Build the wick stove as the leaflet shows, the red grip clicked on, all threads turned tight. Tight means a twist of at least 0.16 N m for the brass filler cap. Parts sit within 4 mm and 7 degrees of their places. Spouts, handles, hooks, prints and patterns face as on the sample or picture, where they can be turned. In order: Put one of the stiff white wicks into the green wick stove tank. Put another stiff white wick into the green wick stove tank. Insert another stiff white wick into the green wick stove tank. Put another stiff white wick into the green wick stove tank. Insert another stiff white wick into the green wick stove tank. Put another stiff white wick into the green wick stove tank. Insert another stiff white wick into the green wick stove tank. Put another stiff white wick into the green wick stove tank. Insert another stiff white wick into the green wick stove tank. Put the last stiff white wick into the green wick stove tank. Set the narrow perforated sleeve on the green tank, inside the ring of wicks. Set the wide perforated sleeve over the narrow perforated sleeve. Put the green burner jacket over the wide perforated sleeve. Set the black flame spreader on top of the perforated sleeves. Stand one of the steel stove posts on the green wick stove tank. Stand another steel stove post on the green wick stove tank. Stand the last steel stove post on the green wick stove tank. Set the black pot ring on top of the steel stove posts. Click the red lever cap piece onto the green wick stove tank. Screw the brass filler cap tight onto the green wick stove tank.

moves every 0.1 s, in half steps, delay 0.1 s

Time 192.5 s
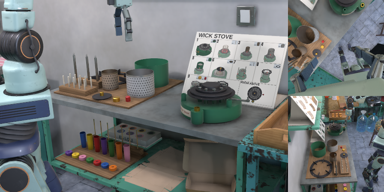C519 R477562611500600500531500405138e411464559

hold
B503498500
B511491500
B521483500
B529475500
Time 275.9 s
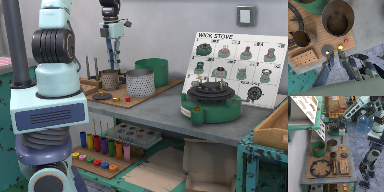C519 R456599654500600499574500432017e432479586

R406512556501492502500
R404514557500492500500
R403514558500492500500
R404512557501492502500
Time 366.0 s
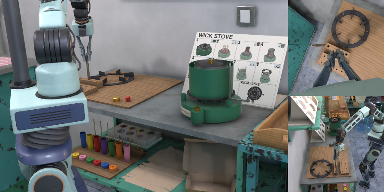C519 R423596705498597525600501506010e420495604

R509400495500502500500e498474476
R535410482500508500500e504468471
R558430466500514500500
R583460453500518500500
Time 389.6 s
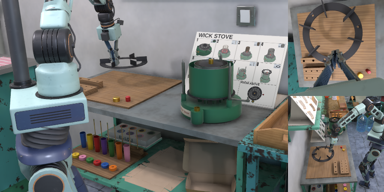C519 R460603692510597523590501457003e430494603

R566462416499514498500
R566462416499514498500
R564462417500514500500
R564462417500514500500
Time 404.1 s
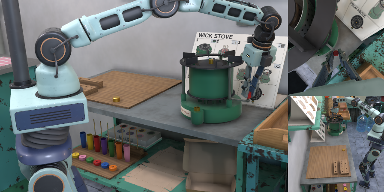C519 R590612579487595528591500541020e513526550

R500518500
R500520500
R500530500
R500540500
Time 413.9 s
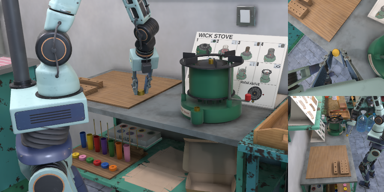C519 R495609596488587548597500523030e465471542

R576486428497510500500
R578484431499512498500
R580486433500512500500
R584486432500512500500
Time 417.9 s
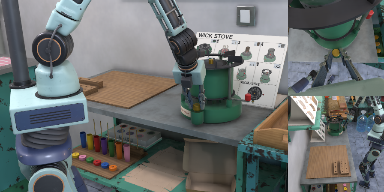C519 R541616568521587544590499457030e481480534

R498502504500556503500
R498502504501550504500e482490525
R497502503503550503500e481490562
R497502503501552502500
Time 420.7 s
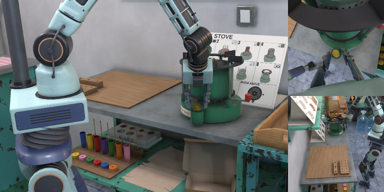C519 R542616568497588548600500506043e488485537

R503500503500422500500
R504500502500446500500
R503500500500478500484
R500500500500496500500
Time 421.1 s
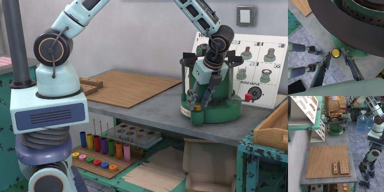C519 R543616568479588543590500544043e495492538

hold
hold
hold
hold
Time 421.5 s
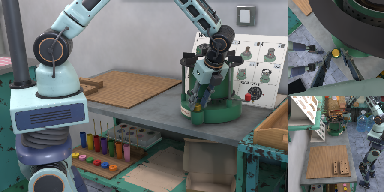C519 R543616568479588543590500544031e495492538

R500500500
R498500501500520500500
R497500500500548500500e473472499
R496500501500566500500
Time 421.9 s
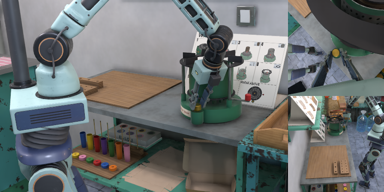C519 R542616568487588547596500528030e492489538

R496500501500568500500
R496500501500566500500
R497500503500566503500
R497500503500568503500
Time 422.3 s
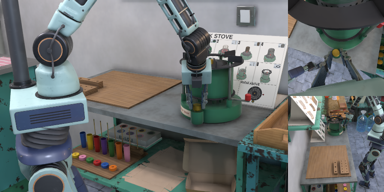C519 R541616568512587547597499477030e483481536

R498500504501568502500
R498500504501562502500e472480507
R498500504501558502500
R498500504503556503500e479488525
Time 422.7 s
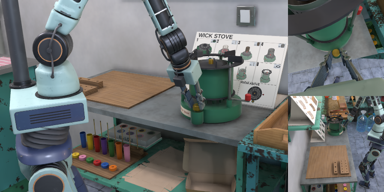C519 R540616569533587536575499434030e477477537

R498502504503554503500e479492553
R498502504501556502500
R498502504501558502500
R498502504501560502512
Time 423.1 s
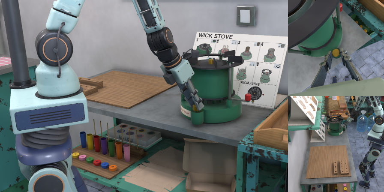C519 R540616569544588520542499409030e471475553

R498502504501544502500
R498502501503522503500
hold
hold
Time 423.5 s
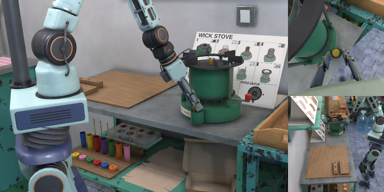C519 R540617570546588510522500402043e467476561

R500500503500482500500
R500500500500456500500e525496441
R502498493500440500500
R503496495502438499500
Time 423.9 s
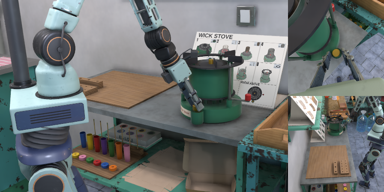C519 R540617569543588520542500409043e470475555

R504496499502440499500
R506498501502438499500e531512439
R503502497500432500500
R502504496498426501500
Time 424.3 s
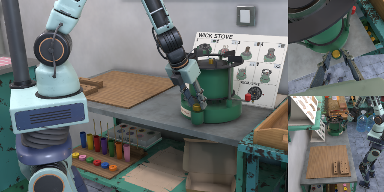C519 R541615569531587538578500437043e476476539

R500504497498424501500
R503502497498420501500
R503502497500420500500
R504502499500420500500
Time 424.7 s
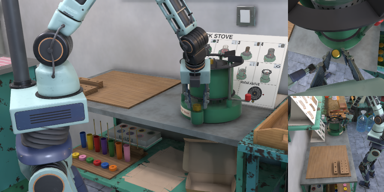C519 R542616568505588548599500490043e485482537

R506500501500420500500e546544512
R504500502500430500500
R501502502500462500500
R500500500500488500485
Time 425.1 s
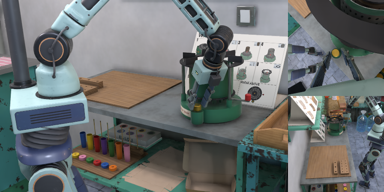C519 R543616568479587544591500542043e494491539

hold
hold
hold
R500500500499508498500
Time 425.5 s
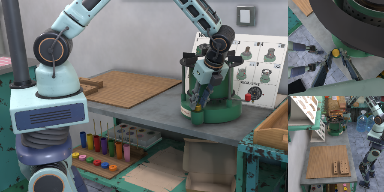C519 R543616568478587544590500544030e495492539

R498500501499534498500
R496500501500558500500
R496502501502568499500
R496500501500568500500
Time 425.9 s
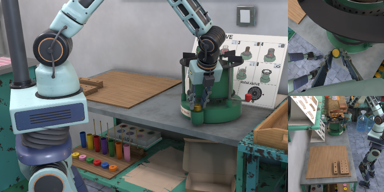C519 R542616568496588548600499510030e489486537

R497500503501568502500
R497500503501568502500e464472506
R498500504501568502500
R498500504500566503500
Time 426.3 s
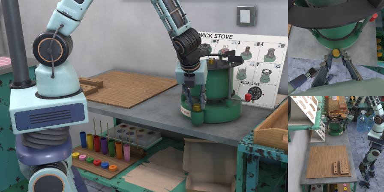C519 R541616568518587545593499464030e482481537

R501498504501560502500
R501498504501558502500
R499500506503556503500e479488538
R498502504501556502500
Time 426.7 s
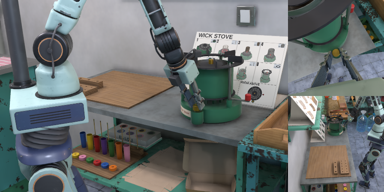C519 R540616569537588530564500423030e475476541

R498502504501556502500
R498504504501560502500
R498502504501554502500
R500502503501530502500
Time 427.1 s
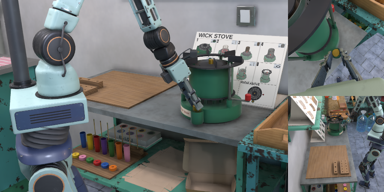C519 R540616570546588514531499405030e469475556

hold
hold
R500502500501500502512
hold
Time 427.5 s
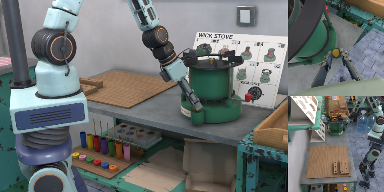C519 R540616570547588510523499403030e467476562

hold
hold
hold
R502500499500482500500
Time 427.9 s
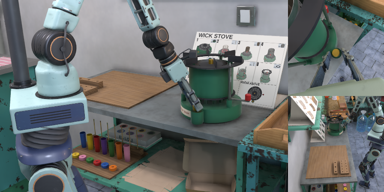C519 R540617570546588511523500403042e467476561

R502500496500456500500e526496437
R503500495500440500500
R503500497501438502500
R503500497503440500500
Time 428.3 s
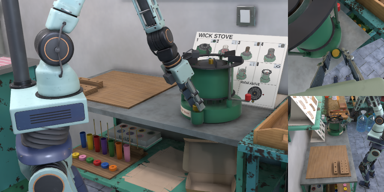C519 R540617569539588527557500418042e474475545

R505498496502436499500
R503500497500430500500
R503502497498422501500
R503504497498420501500
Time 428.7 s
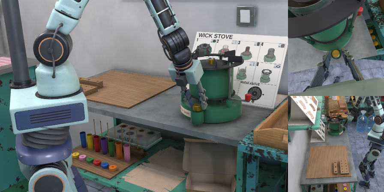C519 R541616569524587542587500450042e478478538

R503502497500420500500
R503500497500420500500
R504500499500420500500
R506502501500420500500
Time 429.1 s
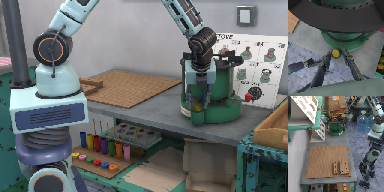C519 R542616568492587548599500516042e490487538

R504502502500436500500e535536515
R501500502499466498500
R500500500499490498485
hold
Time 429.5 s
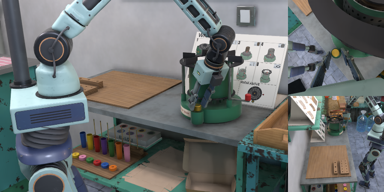C519 R543616568479588543589500545042e495492540

hold
hold
R501500502500502500500
hold
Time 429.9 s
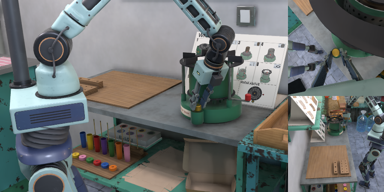C519 R543617568479588543590500544031e495492540

R501500502500514500500
R498500501500540500500
R496500501500560500500
R496500501500568500500
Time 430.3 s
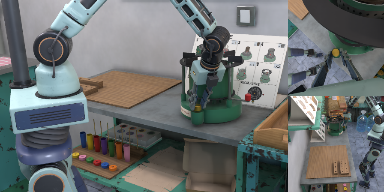C519 R542617568488588546597500526031e493490539

R497500503501568502500
R498500504501570502500
R498500504501568502500e461472506
R499500506501568502500
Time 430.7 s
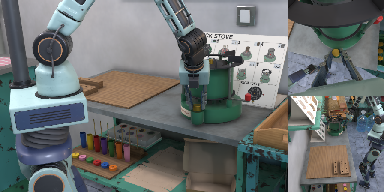C519 R541617568513587547597499474031e485482537

R499498506501566502500
R501498507501562502500
R502498506501558502500
R499500506501556502500e479488548
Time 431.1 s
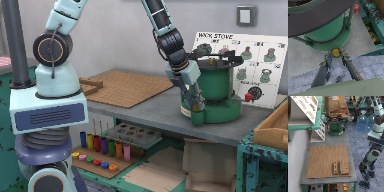C519 R540616569535588533570499428031e476476538

R499500506501556502500
R499500506501558502500
R499502506501562502500
R501502504503548500512
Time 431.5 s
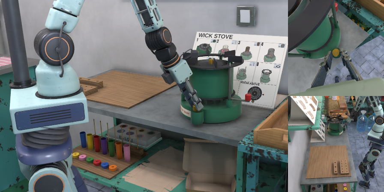C519 R540617569544588517538499408031e471475552

R501500502503522500500
hold
R500500500
R501500502500486500500
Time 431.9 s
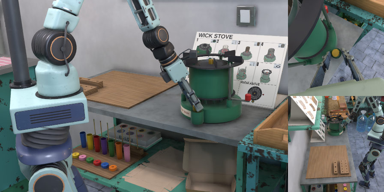C519 R540617569546588511523500403043e467476561

R502500499500460500500e523496445
R503500495500442500500
R503498495500436500500
R506496498502438499500
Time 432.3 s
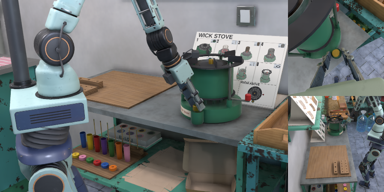C519 R541616569540588527556500417043e473475547

R507494497502436499500e528510433
R508496494500432500500
R507496489500426500500
R504500492500424500500
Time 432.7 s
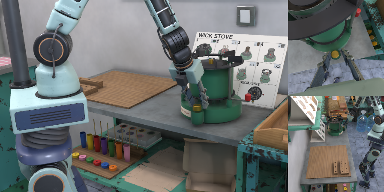C519 R542615568523587544589500455043e480479538

R502502490498422501500
R504504492498422501500
R503506497498420501500
R503504500500420500500e547544513
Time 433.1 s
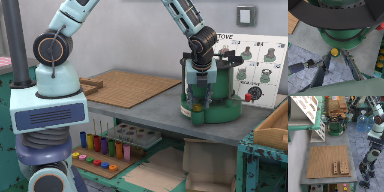C519 R543615567498587549600500505043e487484537

R503502500500434500500
R501502502500464500500
R498500501499488498485
hold
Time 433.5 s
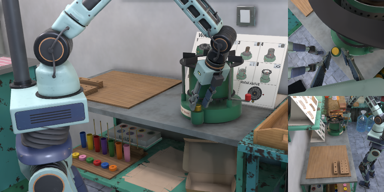C519 R543616566479587544590500543042e495492539

R500500500500502500500
hold
R500502500500512500500
R499500498500538500500
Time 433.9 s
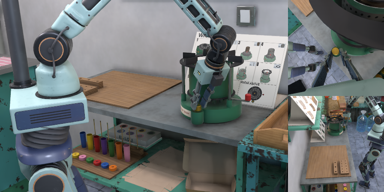C519 R543616567480587545592500540029e495492539

R499500498500560500500
R499500498500570500500
R501498502500570500500
R504498502500568500500
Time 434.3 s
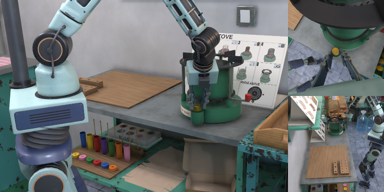C519 R542616566503587549600500493030e487484536

R505498503500568500500
R507498502500572500500e461472509
R510498502500570500500
R510498502500566500500
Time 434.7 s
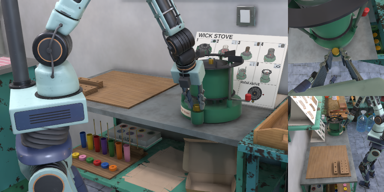C519 R541616567526587541584500446030e478478537

R505498503500564500500
R499498506501562502500e474488547
R500498503501560502500
R503498503503562500500
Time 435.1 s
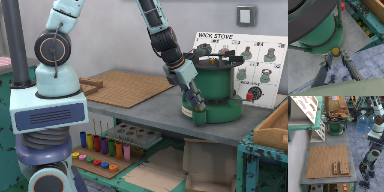C519 R541616568542588524550500414030e472475547

R503498503503564500500
R503498500503546500500
hold
hold
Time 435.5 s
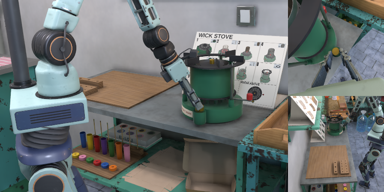C519 R540616569547588511521501402029e467476560

hold
hold
R502498496499502498513
hold
